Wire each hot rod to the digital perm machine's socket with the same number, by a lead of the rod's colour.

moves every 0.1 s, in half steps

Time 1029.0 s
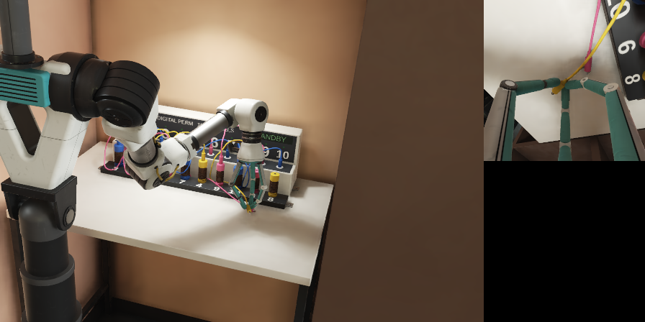C525 R525702601505599483594501533005t500485697i505505696m496505697e453656561

R500372478574488502500e451490510
R512364459588484502500t500521492i479486489m523485487e454472526
R529376438594484500500t500524491i476484487m526483485e471440556
R542406431587488497500t500527489i472483484m529481482e493416576
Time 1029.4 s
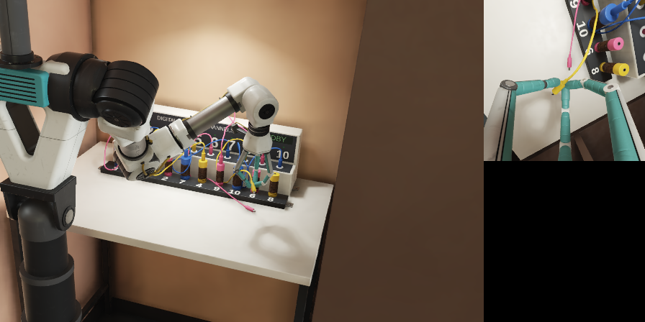C525 R528680597503594534591484537005t500486697i504505696m496505697e444652565

R548438438575494496500e523400586
R549464448563498495500t500523491i476484487m526482485e552380591
R547478466560504499500t500520493i479486489m522484487e578346597
R538482519564524503500t500523492i476484487m526482485e568314592
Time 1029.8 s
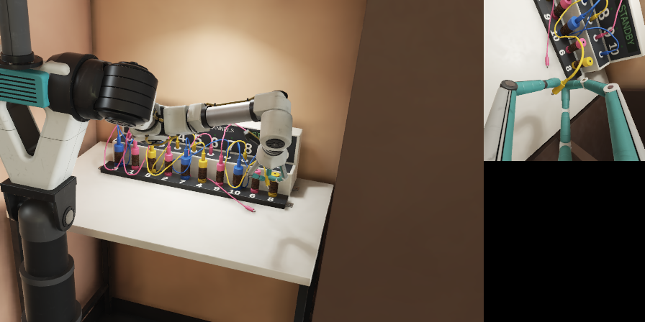C525 R536673592504576565591470530005t500486697i504505696m496505697e451632580

R530486577567540514500t500526490i472482484m529480482e549302579
R519488624571550520500e539306556
R514492640568548524500e547328534
R513502628558538523500e547384516
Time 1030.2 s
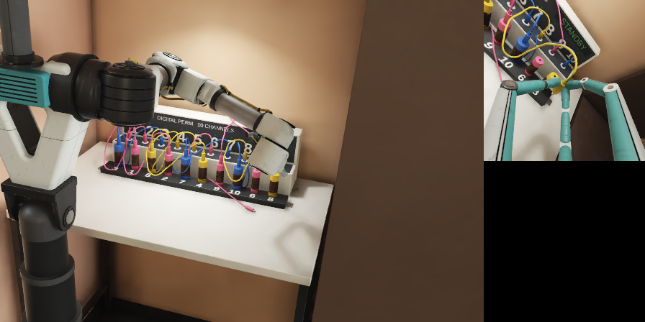C525 R543669613520541589596475490005t500486697i504505696m496505697e459600591

R513516607543526518500e536448503
R513530585525514510500e522496498
R510536567
R508532547
